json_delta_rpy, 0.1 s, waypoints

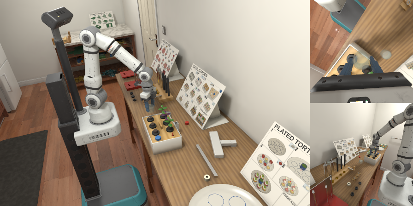R 364 -184 148, 1 0 -100, 75 66 1, 50. Base. Camera 87 -1404 920, 21 83 -51, 95 -30 -10

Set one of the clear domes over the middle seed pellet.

{"arm": {"position": {"x": -16.9, "y": -76.1, "z": 25.2}, "rotation": {"roll": -0.3, "pitch": 0.1, "yaw": 0.4}, "grip": 0.41}, "base": {"forward": 0.3, "left": 0.0, "turn_left": 0.0}}
